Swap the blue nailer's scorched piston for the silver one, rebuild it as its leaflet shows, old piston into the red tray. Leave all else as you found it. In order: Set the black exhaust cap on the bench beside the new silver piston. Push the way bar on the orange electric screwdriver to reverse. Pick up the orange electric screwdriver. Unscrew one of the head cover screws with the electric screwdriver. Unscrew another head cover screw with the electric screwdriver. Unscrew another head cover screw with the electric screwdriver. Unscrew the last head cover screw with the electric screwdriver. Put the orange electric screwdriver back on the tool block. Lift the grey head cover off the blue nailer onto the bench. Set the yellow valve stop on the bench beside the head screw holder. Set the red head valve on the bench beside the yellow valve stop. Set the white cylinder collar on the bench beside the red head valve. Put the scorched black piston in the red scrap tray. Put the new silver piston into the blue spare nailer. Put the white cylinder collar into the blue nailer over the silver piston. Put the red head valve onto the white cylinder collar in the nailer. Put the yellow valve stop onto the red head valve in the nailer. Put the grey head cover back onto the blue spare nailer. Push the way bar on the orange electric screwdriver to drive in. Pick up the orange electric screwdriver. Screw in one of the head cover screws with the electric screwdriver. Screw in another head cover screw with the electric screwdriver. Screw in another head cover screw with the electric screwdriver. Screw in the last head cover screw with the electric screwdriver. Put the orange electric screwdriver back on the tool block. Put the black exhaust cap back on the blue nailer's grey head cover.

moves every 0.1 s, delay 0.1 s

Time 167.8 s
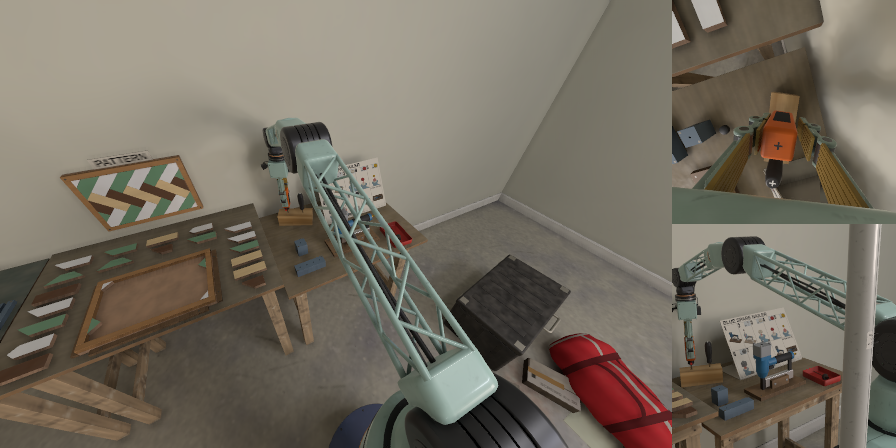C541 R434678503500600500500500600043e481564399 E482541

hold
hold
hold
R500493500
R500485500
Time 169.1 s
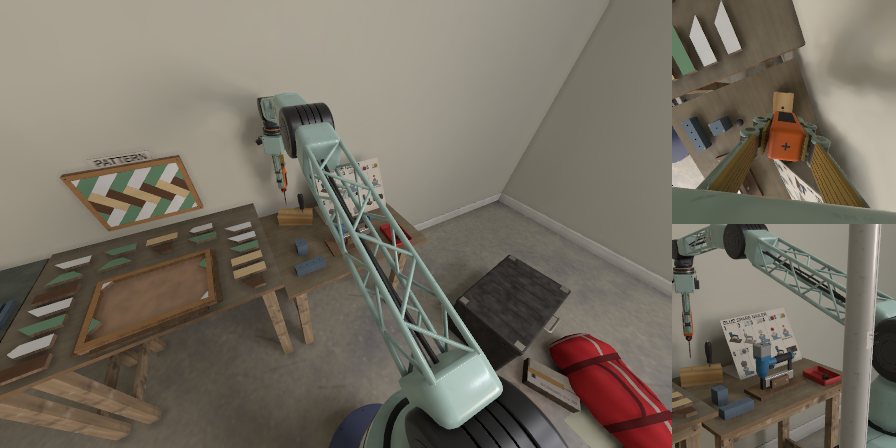C541 R435644503499600501512499599042e483549394 E482541

R513450490499517500500
R519454486499518500500
R526461482499518500500
R531467479499518500500
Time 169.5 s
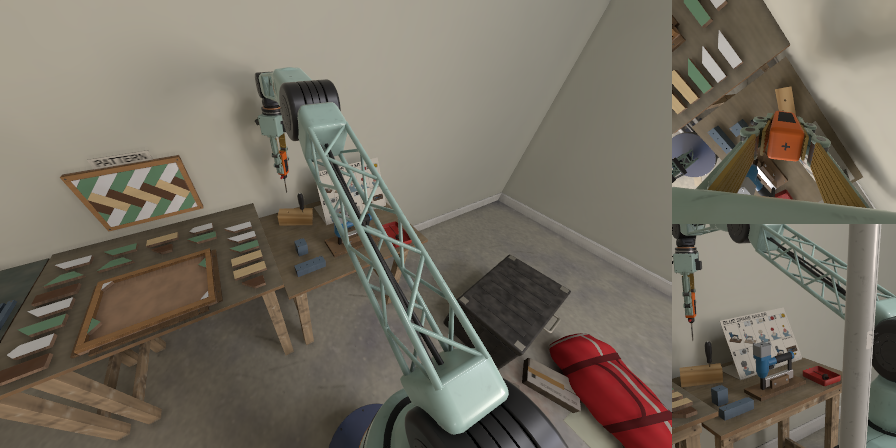C541 R441624498500600501537500593042e489530388 E482541

R536474475499517500500
R540480472499517500500
R542488469499516499500
R543493469499515499500
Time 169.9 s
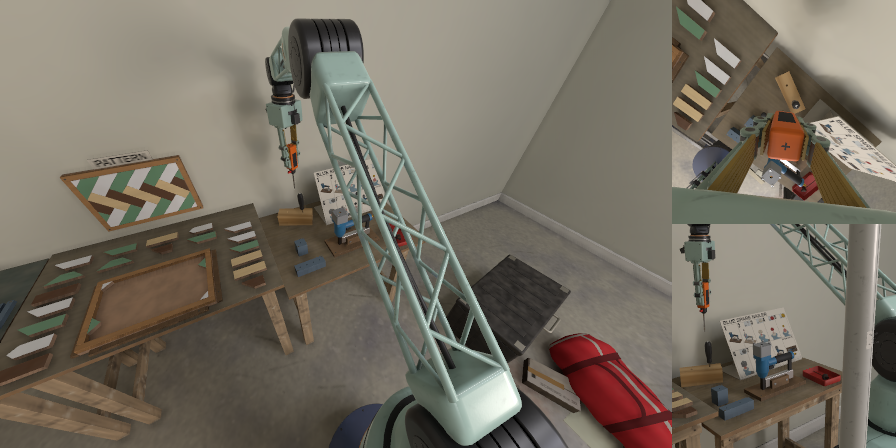C541 R456615487499600501559500580042e500505376 E482541

R543496469498514499500
R544497469498513499500
R544498470498513499500
R543498470498514499500
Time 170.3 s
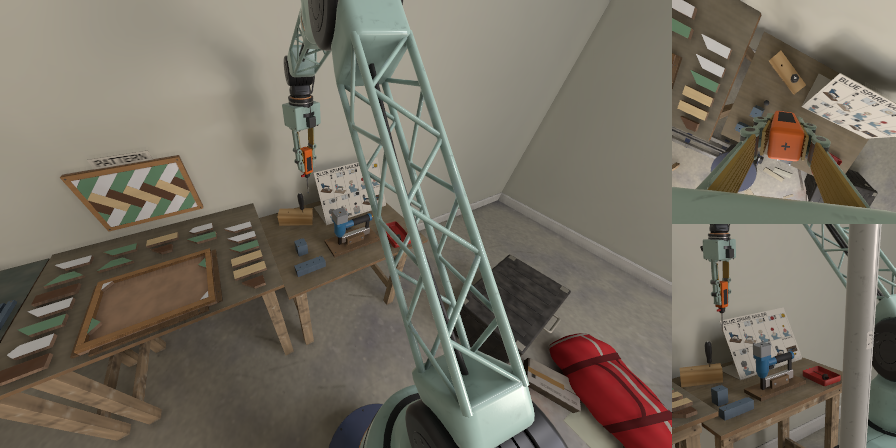C541 R477614472499600502577500564042e511488364 E482541

R543498470498514499500
R542498470498513499500
R538500474498512499500
R530502479498510499500
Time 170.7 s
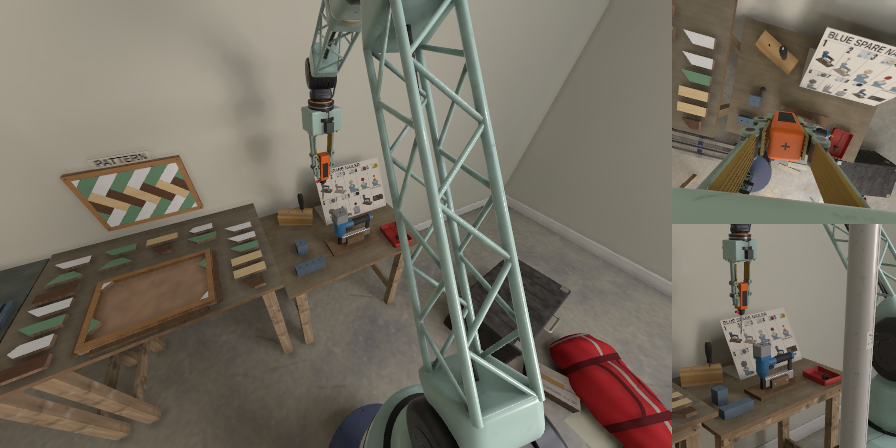C541 R493614460498600502587501550042e521477354 E482541

R518508487498506498500
R508512494499502498500
R502510499
hold
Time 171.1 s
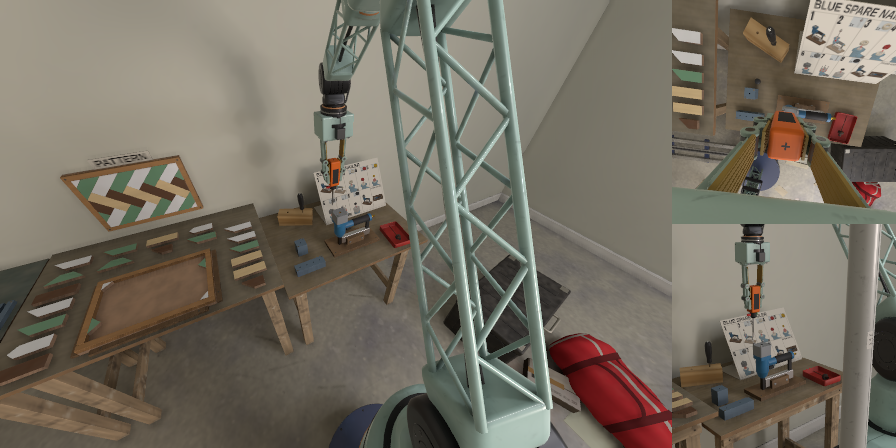C541 R500618455499600501590500543041e523476353 E482541

hold
hold
hold
R499502500
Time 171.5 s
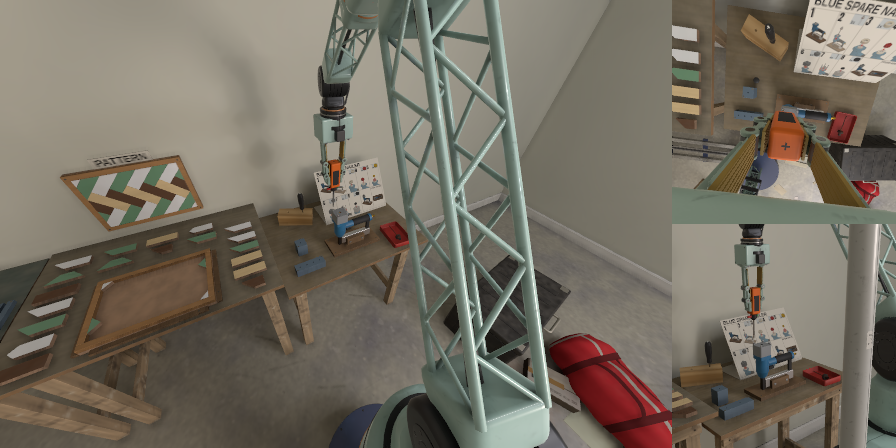C541 R500618455500600501590500543042e523477354 E482541

R499505500
R499507500
R500506500
R500505500
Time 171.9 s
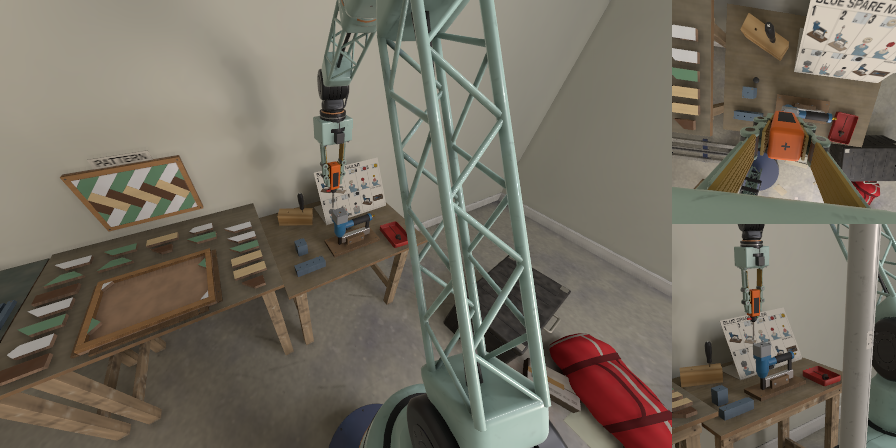C541 R499621455500600501590500543042e522478355 E482541

R500506499
R500507499
R500508499
R500509500
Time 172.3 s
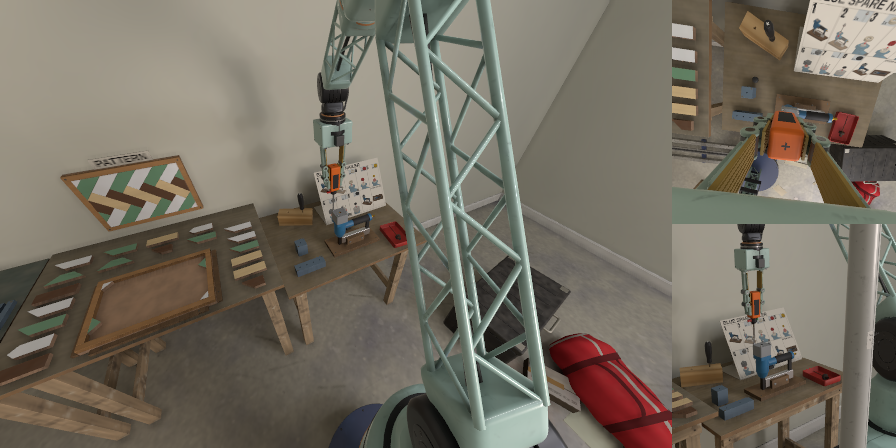C541 R499622455500600501590499543041e522478356 E482541

hold
hold
hold
hold
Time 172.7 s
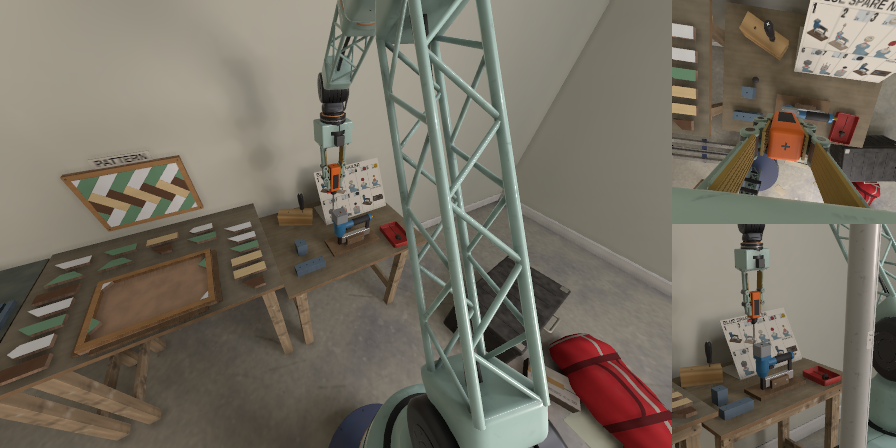C541 R499622455500600501590500543041e522478356 E482541

hold
hold
hold
hold
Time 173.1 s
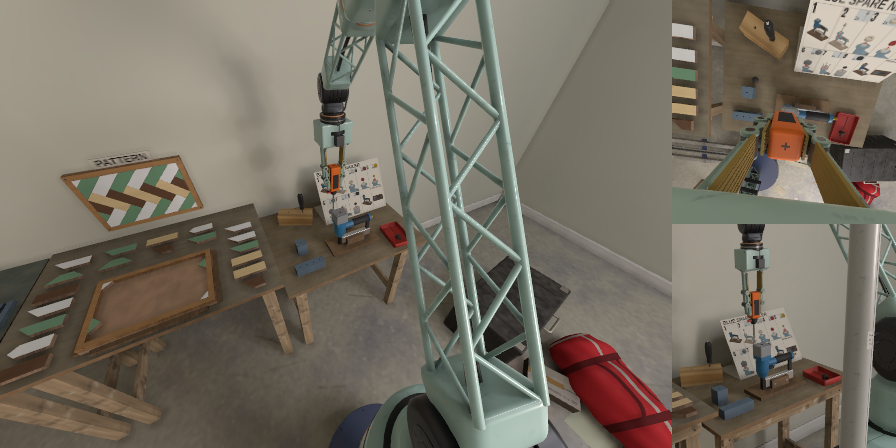C541 R499623455500600501590500543041e522478356 E482541

hold
hold
R499508500
hold
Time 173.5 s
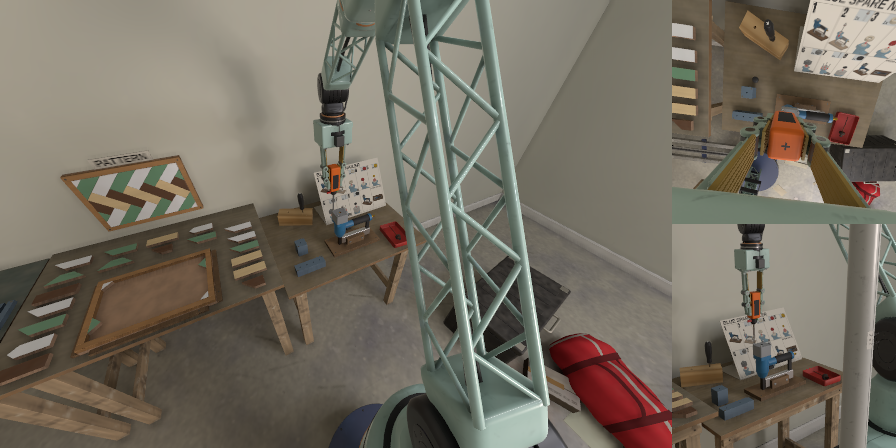C541 R499623455500600501590500543041e522478356 E482541

R500508499
hold
R500508500
hold
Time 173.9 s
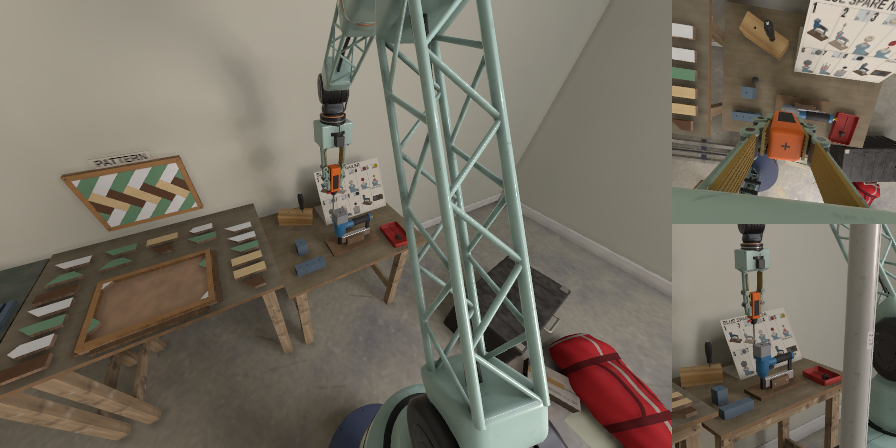C541 R500623455500600501590500543041e522478356 E482541

R499508500
hold
hold
R500508500
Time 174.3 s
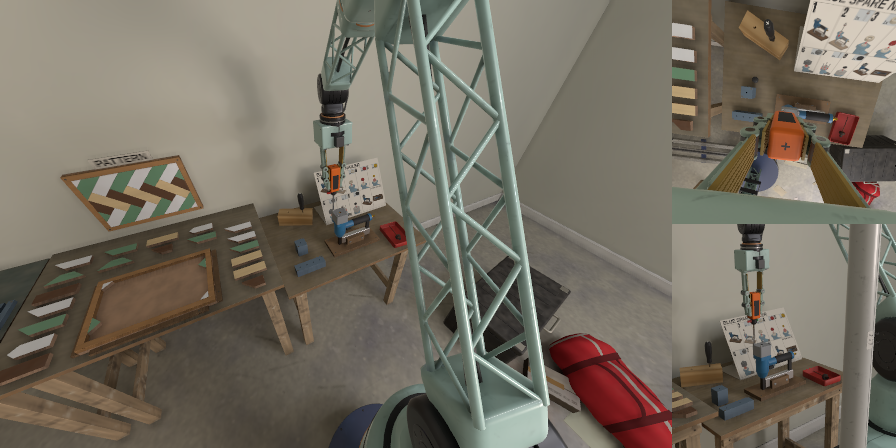C541 R499623455500600501590499543041e522478356 E482541

hold
hold
R500508500
hold
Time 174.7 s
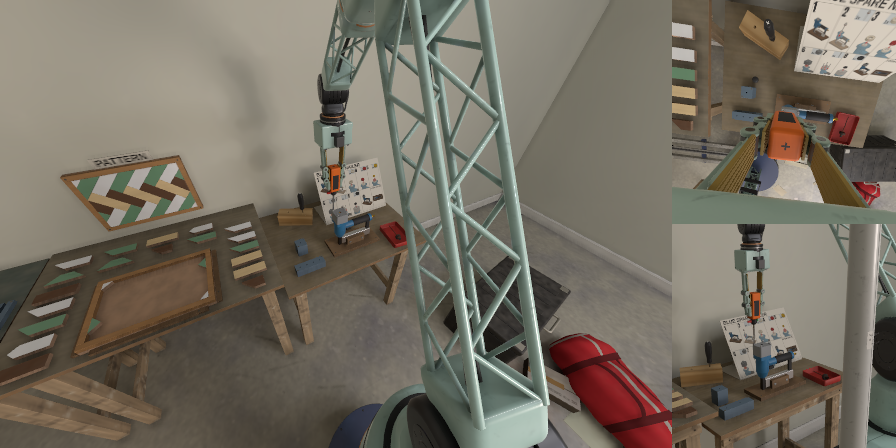C541 R500624455500600501590500543042e522478356 E482541

hold
hold
R499508500
hold
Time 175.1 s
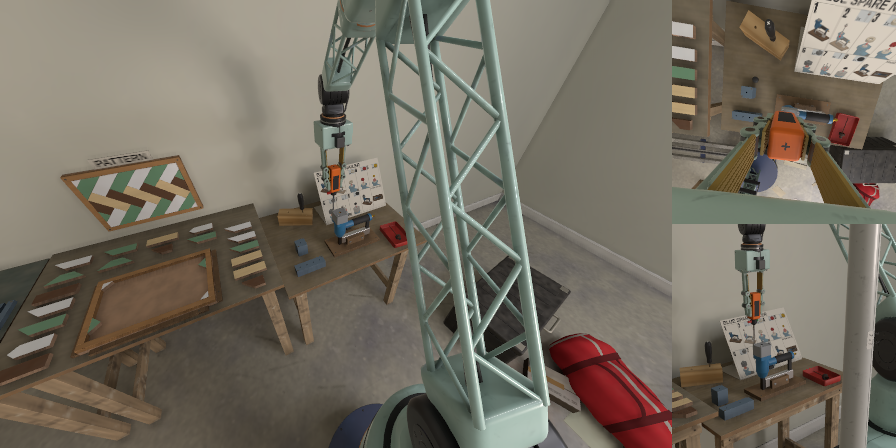C541 R500624455500600501590500544041e522478356 E482541

hold
hold
hold
R500503500
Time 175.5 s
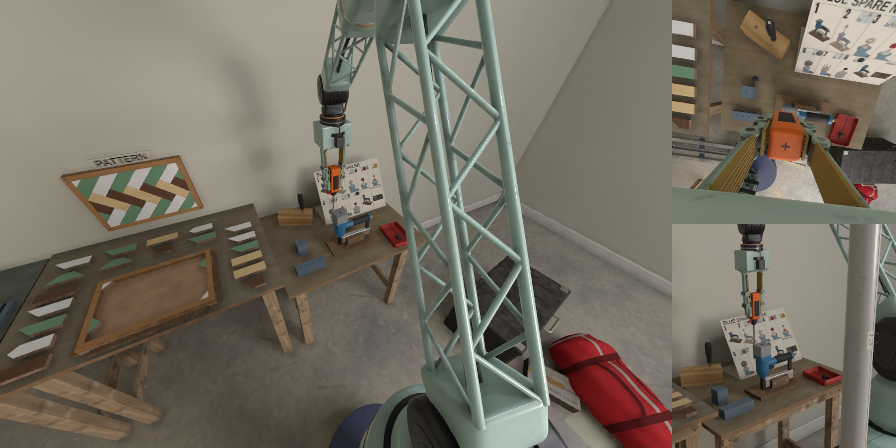C541 R499624455500600501589499545041e522478356 E482541

R500498500
R500492500
R499485500
R499480500
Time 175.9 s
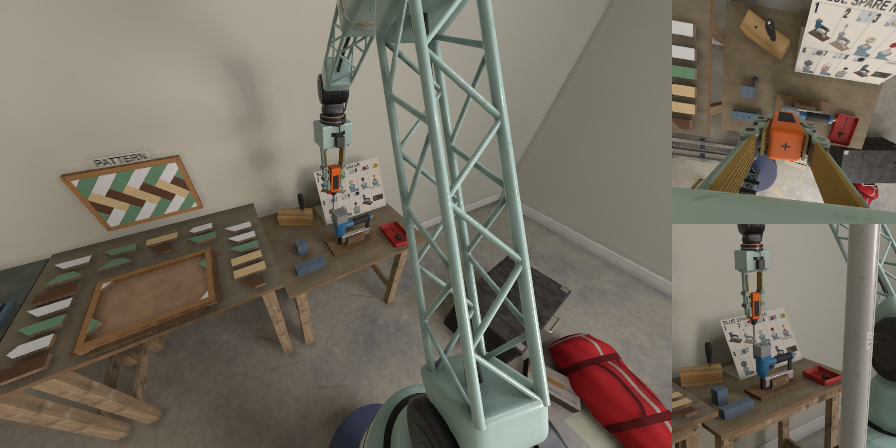C542 R499623454500600501590500544042e522478354 E482541

R501475499
R508475497
R518490493
R528504492
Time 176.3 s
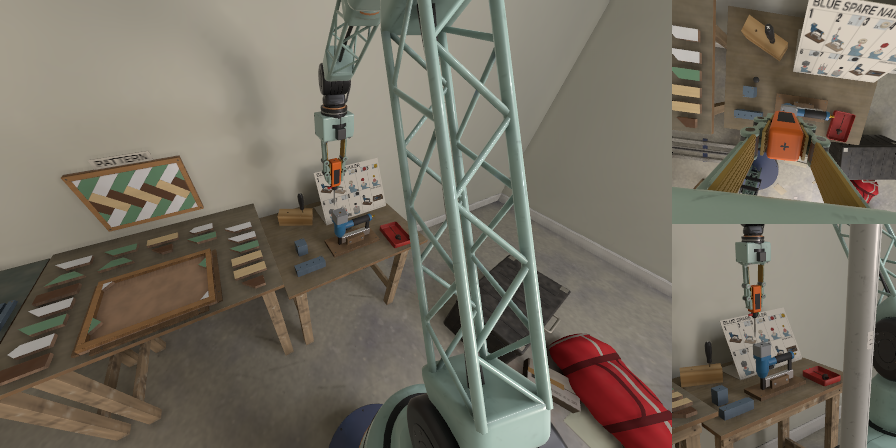C541 R503617454500600502590500543041e524475351 E482541

R535501488
R529502490
R519507494
R509506497
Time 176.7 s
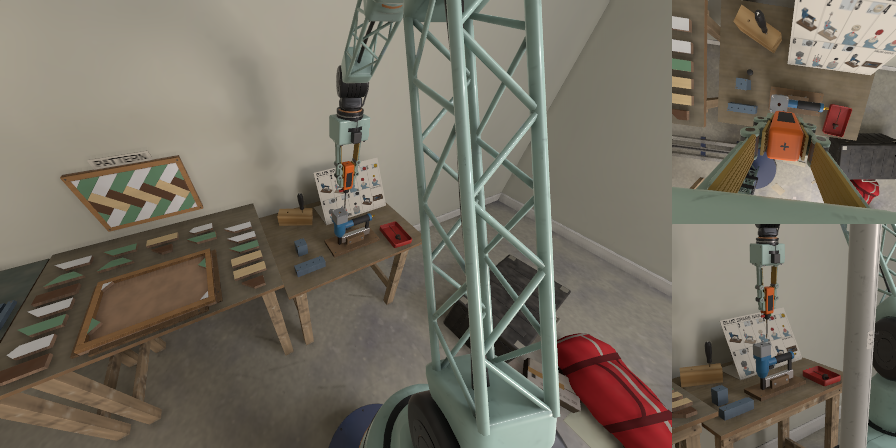C541 R515619450499600501590501543041e531472349 E482541

hold
hold
hold
R500502499
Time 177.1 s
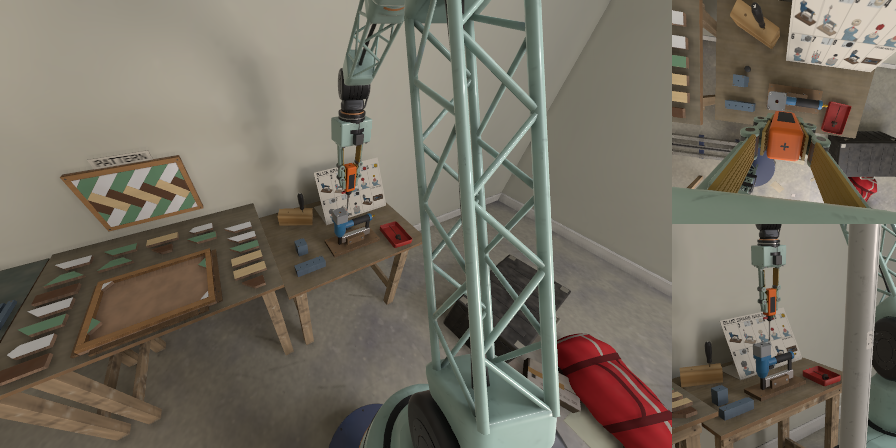C541 R515619450500600501590500543041e530472350 E482541

R500505498
R499507499
R499506499
R500507500
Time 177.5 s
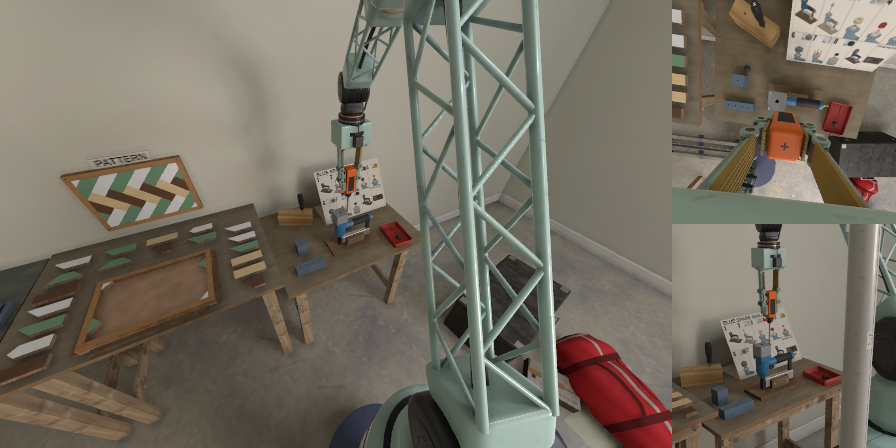C541 R515622449500600501590500543041e530473351 E482541

R500508499
R500509499
hold
hold
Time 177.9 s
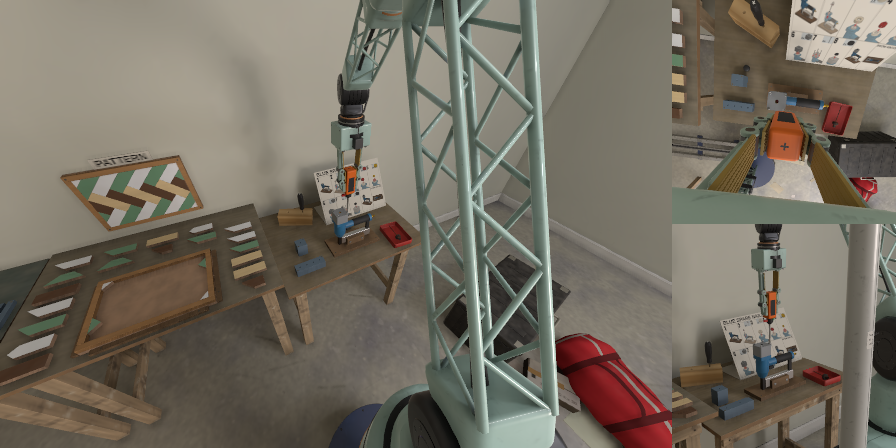C541 R515622449500600501590500543042e530473351 E482541

hold
hold
hold
hold
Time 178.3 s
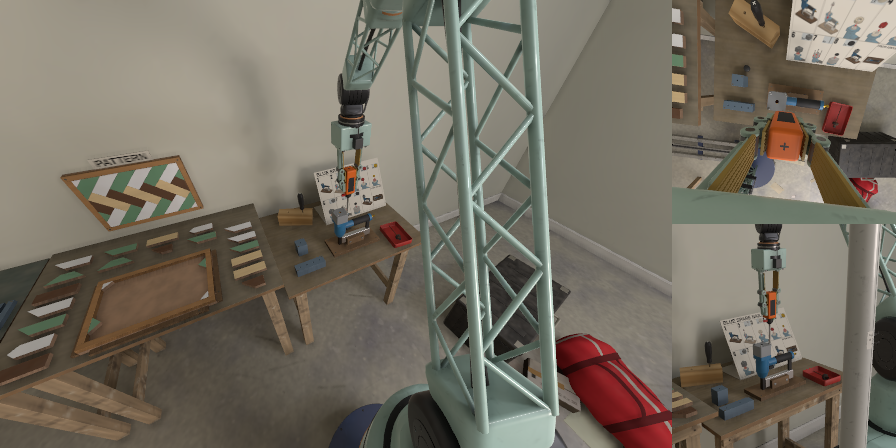C541 R515622449500600501590500543041e530473351 E482541

hold
hold
hold
hold
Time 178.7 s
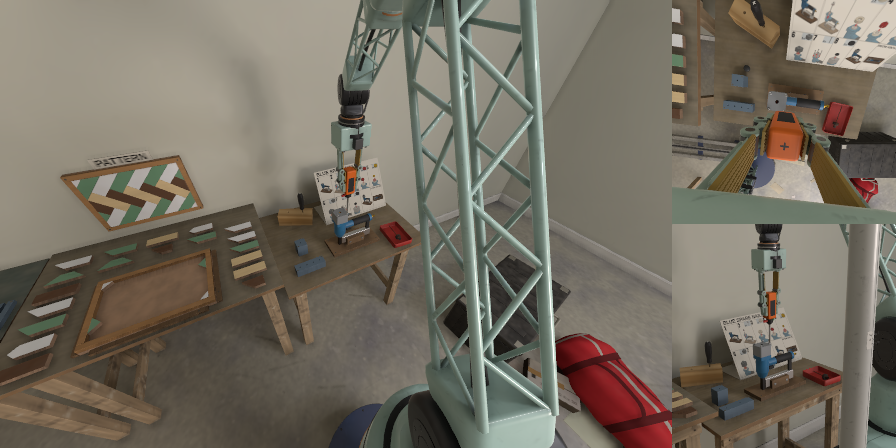C541 R515623449500600501590500543041e530473351 E482541

hold
hold
hold
R500508500
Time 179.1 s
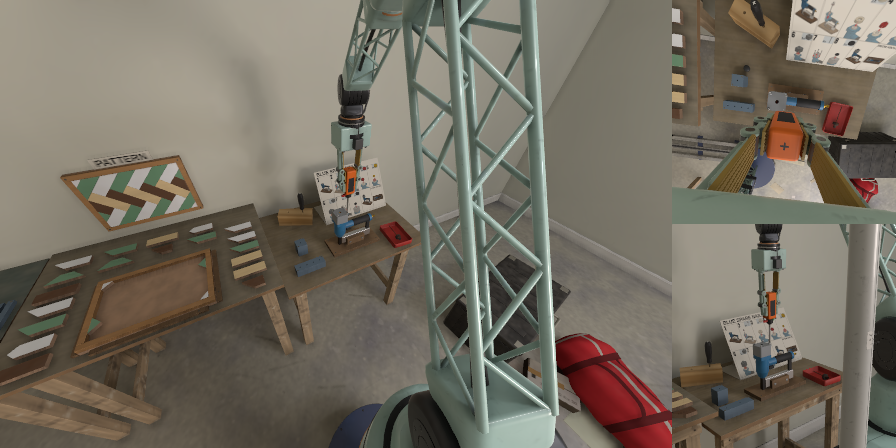C541 R515623449500600501590500543041e530473351 E482541

hold
hold
hold
R500508499
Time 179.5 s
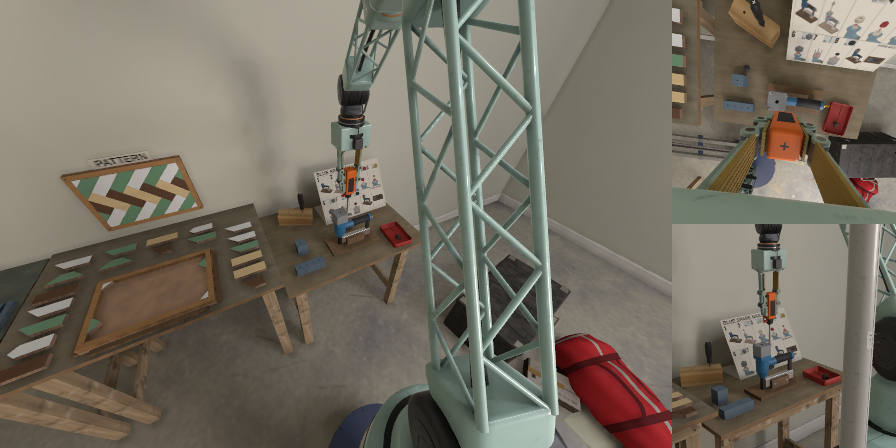C541 R515623449500600501590500543041e530473351 E482541

hold
hold
R500508500
hold
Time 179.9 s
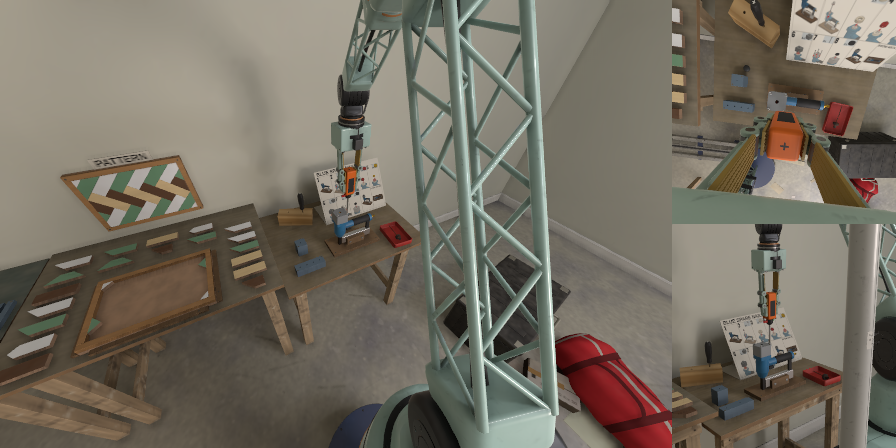C541 R515623449500600501590500543041e530474351 E482541

R500508499
R500508499
hold
R500508500
